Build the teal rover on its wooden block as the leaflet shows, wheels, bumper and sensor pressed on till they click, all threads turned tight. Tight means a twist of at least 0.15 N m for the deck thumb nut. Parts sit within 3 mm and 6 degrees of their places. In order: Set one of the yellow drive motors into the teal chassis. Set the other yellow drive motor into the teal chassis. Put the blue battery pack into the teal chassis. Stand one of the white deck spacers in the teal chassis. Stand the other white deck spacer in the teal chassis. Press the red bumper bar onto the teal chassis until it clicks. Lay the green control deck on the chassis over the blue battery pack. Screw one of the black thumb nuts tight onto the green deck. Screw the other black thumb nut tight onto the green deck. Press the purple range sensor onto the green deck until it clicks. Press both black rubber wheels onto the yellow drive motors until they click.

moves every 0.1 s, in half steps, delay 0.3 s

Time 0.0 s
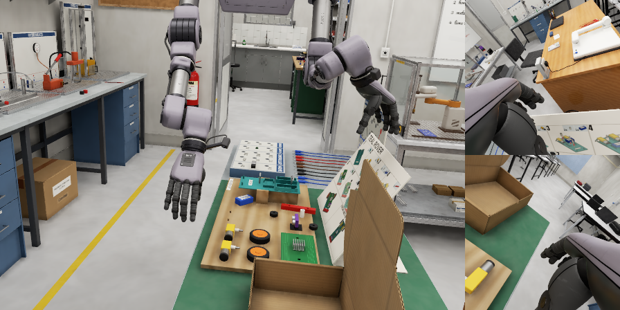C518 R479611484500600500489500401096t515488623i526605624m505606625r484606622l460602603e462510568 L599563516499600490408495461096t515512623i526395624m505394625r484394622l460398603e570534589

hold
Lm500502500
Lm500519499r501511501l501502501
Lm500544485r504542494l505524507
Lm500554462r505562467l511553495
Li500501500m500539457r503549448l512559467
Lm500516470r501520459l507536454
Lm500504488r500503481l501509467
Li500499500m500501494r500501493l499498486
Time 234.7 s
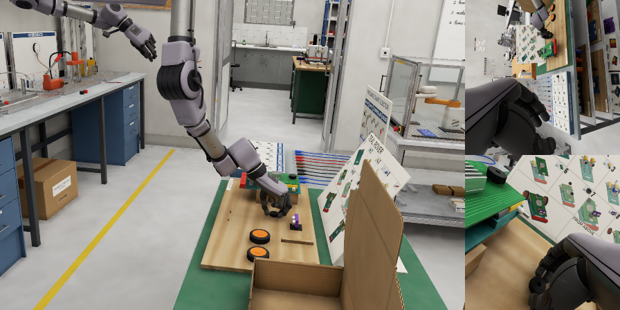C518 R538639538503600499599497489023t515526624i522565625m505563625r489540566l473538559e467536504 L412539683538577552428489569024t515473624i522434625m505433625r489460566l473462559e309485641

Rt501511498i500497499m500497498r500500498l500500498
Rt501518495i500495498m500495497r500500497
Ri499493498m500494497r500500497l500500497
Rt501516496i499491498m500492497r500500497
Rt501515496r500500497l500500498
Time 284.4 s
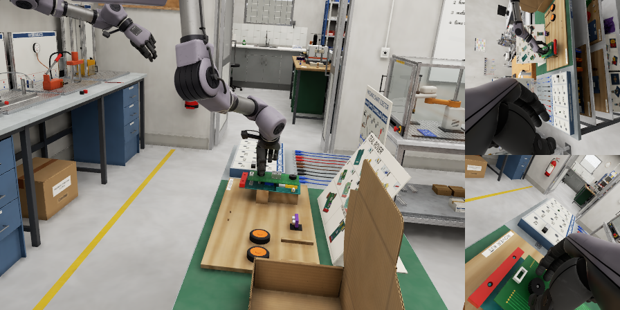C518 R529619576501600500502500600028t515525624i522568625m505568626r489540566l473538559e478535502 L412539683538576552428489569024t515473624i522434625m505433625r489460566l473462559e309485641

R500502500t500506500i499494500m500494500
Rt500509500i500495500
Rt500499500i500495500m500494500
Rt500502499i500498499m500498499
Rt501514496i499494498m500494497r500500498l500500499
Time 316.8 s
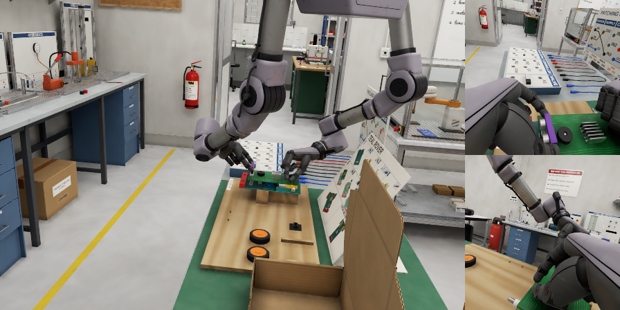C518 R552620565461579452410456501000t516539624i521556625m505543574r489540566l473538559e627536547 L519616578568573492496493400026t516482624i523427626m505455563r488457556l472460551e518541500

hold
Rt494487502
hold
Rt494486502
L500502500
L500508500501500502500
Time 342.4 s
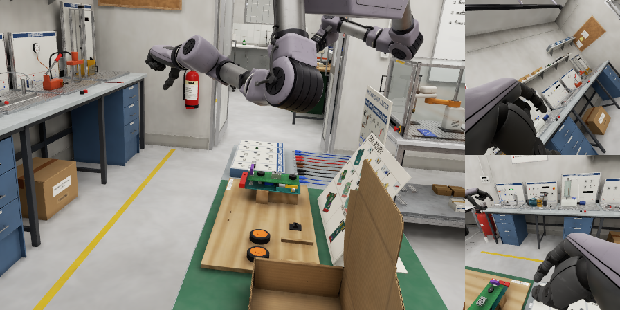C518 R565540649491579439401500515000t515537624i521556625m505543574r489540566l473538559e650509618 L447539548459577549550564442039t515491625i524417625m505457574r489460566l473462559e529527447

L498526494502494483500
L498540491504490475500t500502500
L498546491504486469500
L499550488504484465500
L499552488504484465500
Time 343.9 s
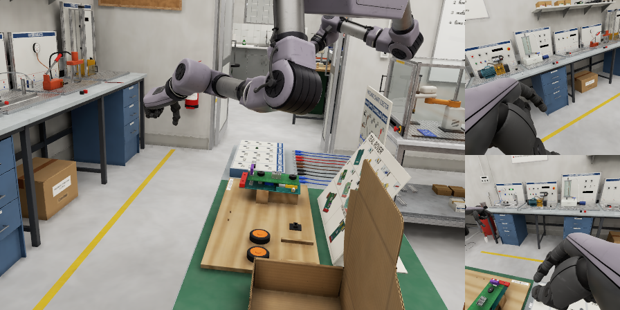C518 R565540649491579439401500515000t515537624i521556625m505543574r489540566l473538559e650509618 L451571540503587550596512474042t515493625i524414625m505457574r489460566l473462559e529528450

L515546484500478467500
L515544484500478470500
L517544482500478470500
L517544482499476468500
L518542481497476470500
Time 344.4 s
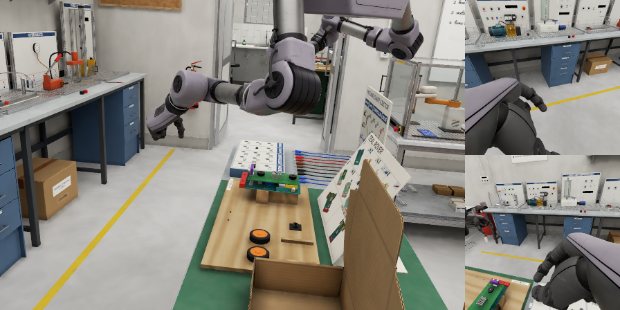C518 R565540649491579439401500515000t515537624i521556625m505543574r489540566l473538559e650509618 L455583536517583553598483494042t515493625i524414625m505457574r489460566l473462559e529529451

L520540483497476470500
L521540482497476470500
L521538482496476471500
L523538480496476471500
L526538481496476471500
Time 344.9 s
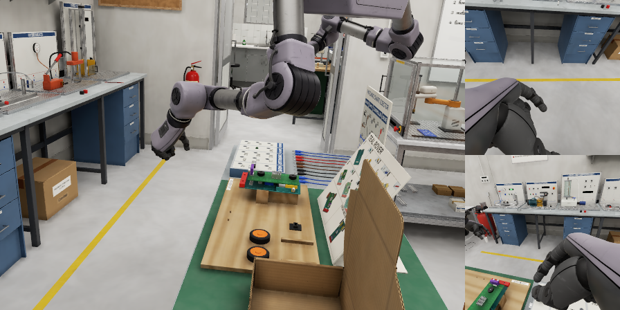C518 R565540649491579439401500515000t515537624i521556625m505543574r489540566l473538559e650509618 L460593532527577557590459513042t515493625i524414625m505457574r489460566l473462559e529529452

L526536481496474471500
L527536482494474472500
L528534481493474470500
L527532480491474472500
L529532478491474472500
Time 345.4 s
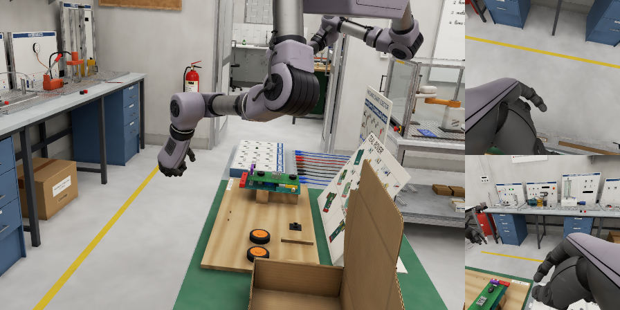C518 R565540649491579439401500515000t515537624i521556625m505543574r489540566l473538559e650509618 L467603527533571562569437536042t515493625i524414625m505457574r489460566l473462559e528530453

L531530482492476473500
L533528480490476473500
L532526479490474473500
L533526480490474473500
L534526479487476472500
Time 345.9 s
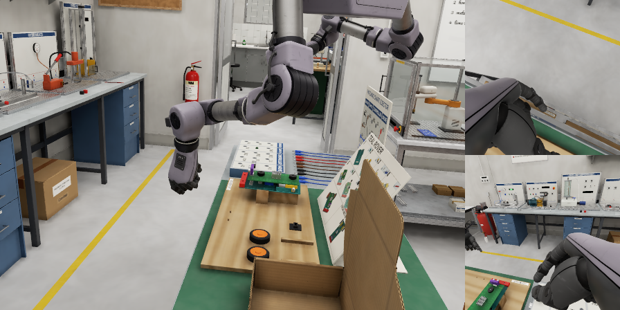C518 R565540649491579439401500515000t515537624i521556625m505543574r489540566l473538559e650509618 L475611521536567565540426554042t515493625i524414625m505457574r489460566l473462559e528531454

L536524481487476472500
L534522479485474474500
L536520478485476474500
L537518480485476474500
L539516478482476473500
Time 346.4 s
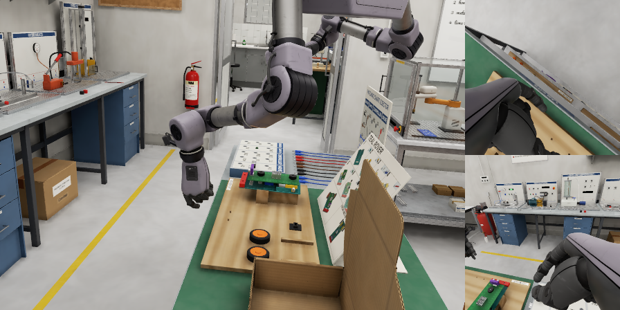C518 R565540649491579439401500515000t515537624i521556625m505543574r489540566l473538559e650509618 L484618516537565566507427568042t515493625i524414625m505457574r489460566l473462559e528532455

L539516478482476473500
L538514481482476473500
L538512481481478474500
L540510480481478474500
L540508480481480474500
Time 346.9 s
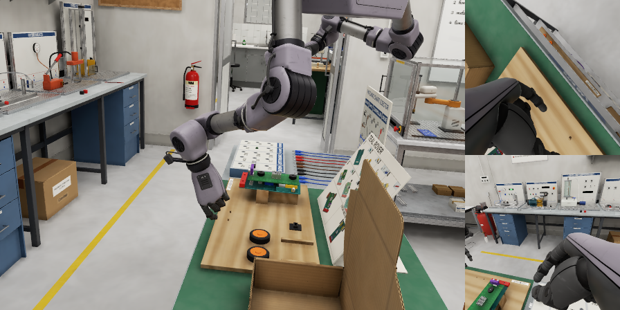C518 R565540649491579439401500515000t515537624i521556625m505543574r489540566l473538559e650509618 L493622511537566565478438575042t515493625i524414625m505457574r489460566l473462559e528532456

L540506480481480474500
L540502483478480474500
L541502482478480474500
L541500482478482474500
L543498480476482475500
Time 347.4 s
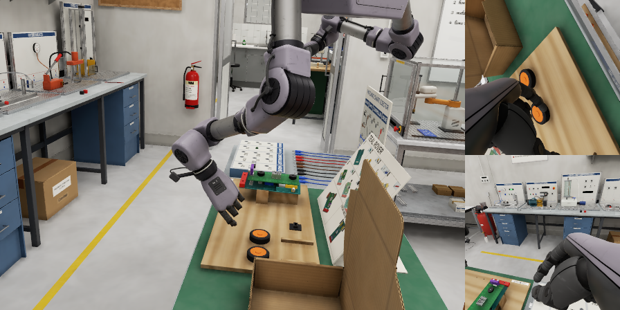C518 R565540649491579439401500515000t515537624i521556625m505543574r489540566l473538559e650509618 L505624505541569560449463577042t515493625i524414625m505457574r489460566l473462559e527533458

L540496483475484474500
L540494483475484474500
L535492484476486475500
L532492486480488480500
L524494489485492484500
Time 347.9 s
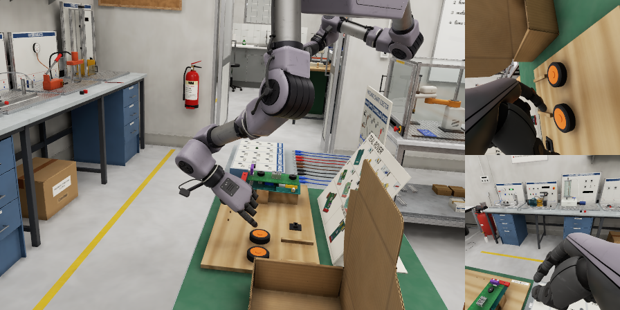C518 R565540649491579439401500515000t515537624i521556625m505543574r489540566l473538559e650509618 L515624501547571553432490573042t515493625i524414625m505457574r489460566l473462559e527533459

L512496493490496490500
L503498498
L500500500500500500500
hold
L500502500
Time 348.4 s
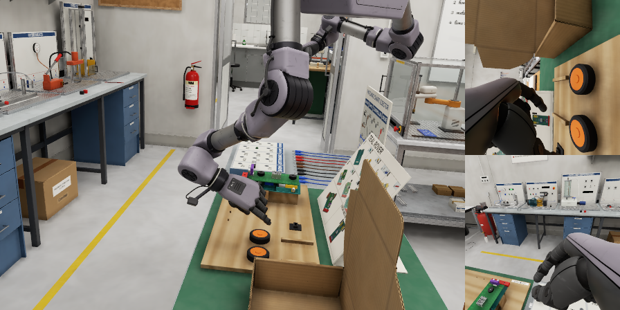C518 R565540649491579439401500515000t515537624i521556625m505543574r489540566l473538559e650509618 L521622498553571547427510567042t515493625i524414625m505457574r489460566l473462559e527534460

L500514500
L500528500
L501534502500498500500
L501532502
L500522500
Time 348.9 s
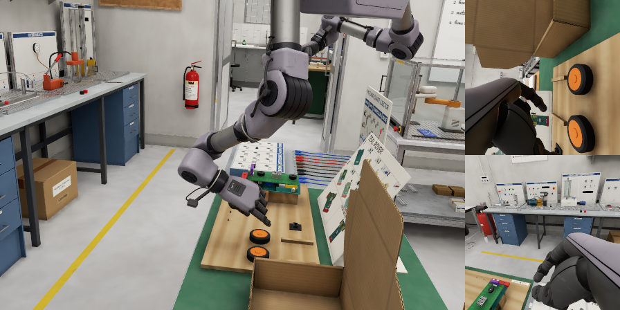C518 R565540649491579439401500515000t515537624i521556625m505543574r489540566l473538559e650509618 L522625498553570547427510567042t515493625i524414625m505457574r489460566l473462559e526535462

L500508500
hold
hold
L506514505
L512526509
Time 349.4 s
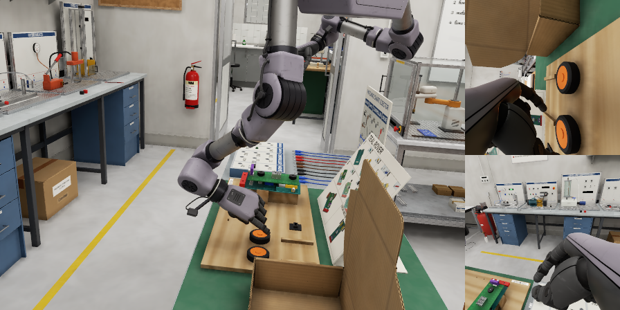C518 R565540649491579439401500515000t515537624i521556625m505543574r489540566l473538559e650509618 L522630498552571548426510567042t515493625i524414625m505457574r489460566l473462559e525536466

L513532510
L509532508
L509530508
L508522507
hold
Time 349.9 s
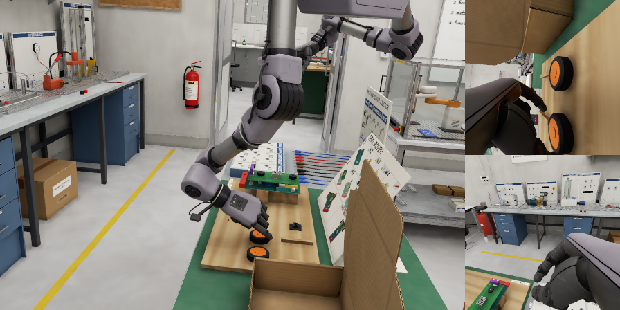C518 R565540649491579439401500515000t515537624i521556625m505543574r489540566l473538559e650509618 L524636500552570548426510567042t515493625i524414625m505457574r489460566l473462559e524538472

hold
L500500500
Li500502500
Lt500496500i500506500
Lt500493500i499509500
Lt500490500i499510500
Lt500502500i500501500
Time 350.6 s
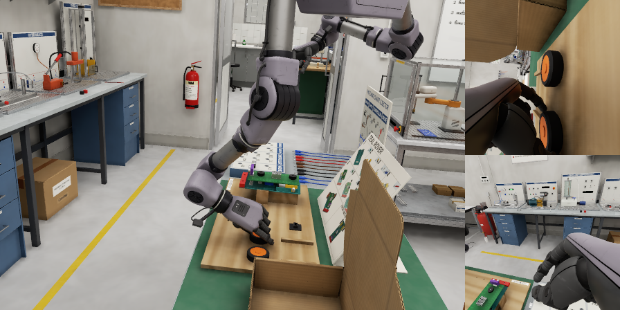C518 R565540649491579439401500515000t515537624i521556625m505543574r489540566l473538559e650509618 L525639500552571548426510567042t515493625i524415625m505457574r489460566l473462559e523539475

Lt501485498i499517497m500500499r500500499l500500499
Lt503466493i497533490m500500497r500500497l500500497
Lt504453485i496543482
Lm500500497r500500497l500500498
Lt508452484i496546480m500500497r500500497l500500498
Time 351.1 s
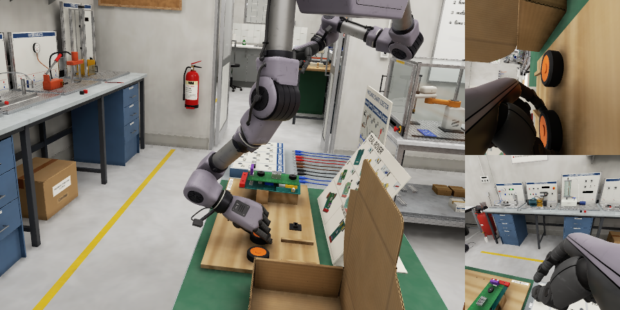C518 R565540649491579439401500515000t515537624i521556625m505543574r489540566l473538559e650509618 L525639500552571548426510567034t514489624i523422625m505457573r489460565l473462559e523539475

Lt511453484m500500497l500500498
Li496548479m500500497r500500497l500500498
hold
L497498500t511455485m500500497r500499497l500499498
L494482495
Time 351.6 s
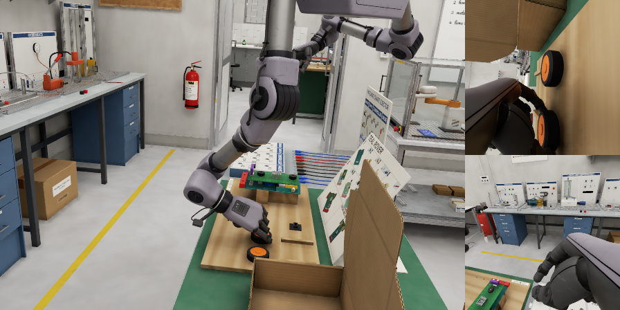C518 R565540649491579439401500515000t515537624i521556625m505543574r489540566l473538559e650509618 L525639500552571548426510567031t510485624i523421625m505457569r489460561l473462555e523539475

L488462491501500502500t510455484m500500497r500499498l500499498
L482452493509506508500
L475452504516510515500
L474456512520514520500m500498499r500499499l500499499
L474460515522516523500
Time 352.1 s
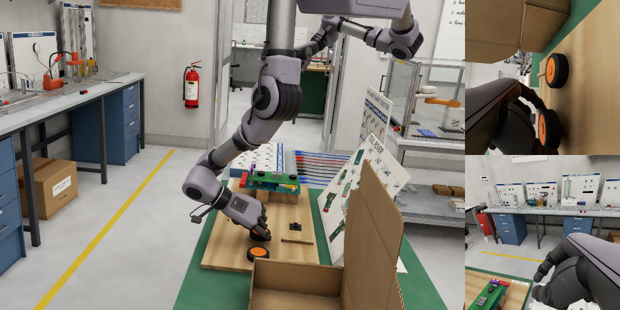C518 R565540649491579439401500515000t515537624i521556625m505543574r489540566l473538559e650509618 L523633499552571548426508567032t513485624i523421625m505456564r488458557l473461552e526537468

L472464516524518525500
L472466516522518523500
L472466519522520523500
L473468518522520523500
L473468518524520525500
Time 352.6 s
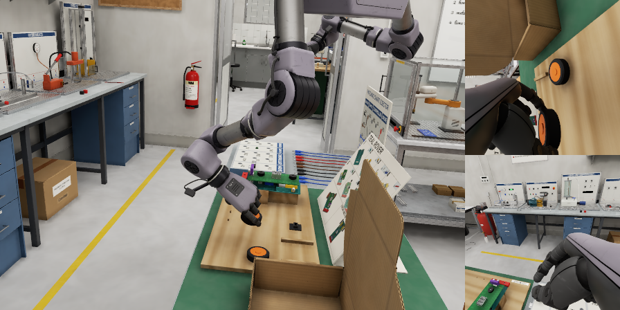C518 R565540649491579439401500515000t515537624i521556625m505543574r489540566l473538559e650509618 L516623503545571554438481576032t513485624i523420625m505455563r488457556l472460551e532532458

L473466518522520526500
L473466518519522526500
L473466518519522526500
L473468518518524524500
L473468518518524524500
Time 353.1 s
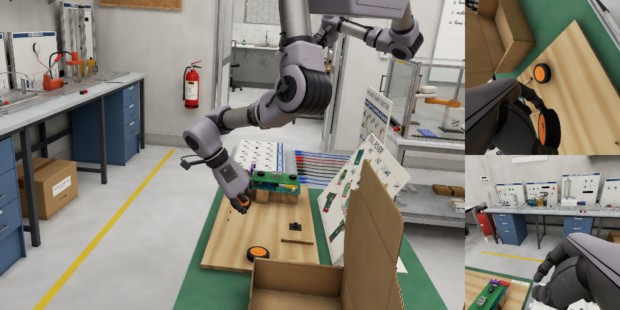C518 R565540649491579439401500515000t515537624i521556625m505543574r489540566l473538559e650509618 L508614508540569560460454579032t513485624i523420625m505455563r488457556l472460551e536529453

L472468519518524524500t510456484i496550478
L474468515516524525500
L475468516516524525500
L474468519515524524500
L473468518514524525500
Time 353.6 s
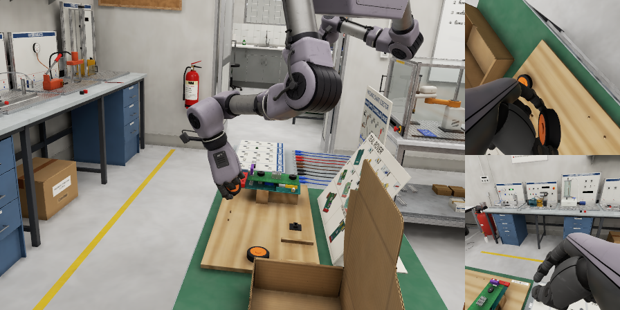C518 R565540649491579439401500515000t515537624i521556625m505543574r489540566l473538559e650509618 L501605512539568563490436576033t515485624i523420625m505455563r488457556l472460551e540527451

L473468518514526525500
L475468516514526525500
L473468518512526526500
L473466518510526527500
L474468519510526527500
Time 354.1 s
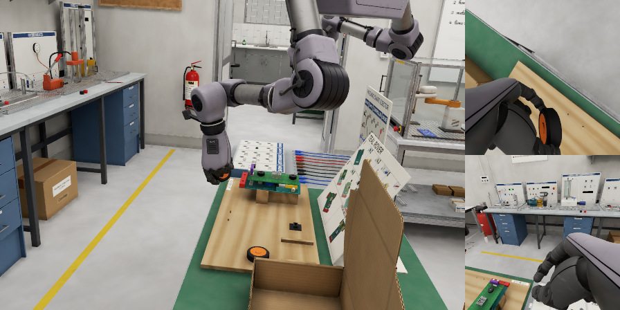C518 R565540649491579439401500515000t515537624i521556625m505543574r489540566l473538559e650509618 L494597517538568563521428566032t517485624i524420625m505455563r488457556l472460551e542526450

L474468519510526527500t506456485
L474466519510526527500
L475468516509526526500
L475468516508526527500
L475468516508524527500
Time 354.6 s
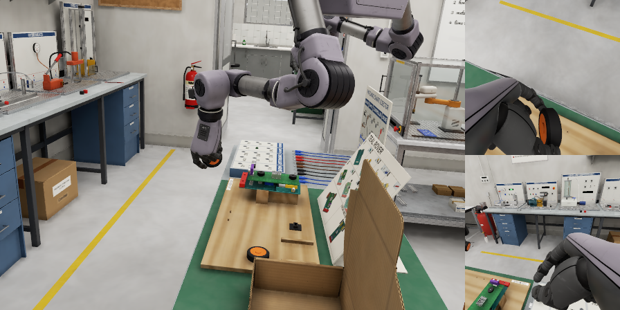C518 R565540649491579439401500515000t515537624i521556625m505543574r489540566l473538559e650509618 L487588522536571560553431550032t516485624i524420625m505455563r488457556l472460551e545525450

L474466519506526528500
L473468518506526528500
L474468519506526528500
L476468518504526529500
L476468518504524529500
